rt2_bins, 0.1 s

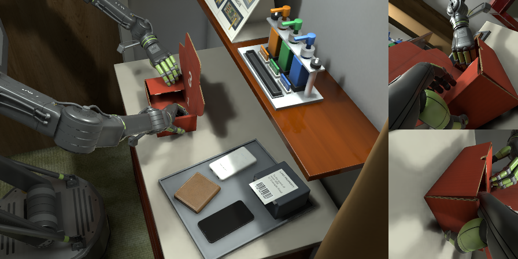R 582 -160 820, 63 -1 -78, 0 100 -1, 3, tips 16 37 123, 19 55 125, 4 55 124, -12 54 122, -28 53 109. L 586 33 872, 33 -49 -81, 1 86 -51, 56, tips 15 -11 124, 21 -82 126, 4 -82 125, -13 -83 121, -27 -84 109. Base. Camera 351 -1050 1781, 21 66 -72, 96 -29 1

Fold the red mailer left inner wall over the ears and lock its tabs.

0 128 128 128 128 128 128 254 128 128 128 128 128 128 128 128 128 128 128 128 128 128 128 129 127 125 137 125 128 119 128 126 128 127 130 128 128 128 128 128 130 128 128 130 128 128 128 128
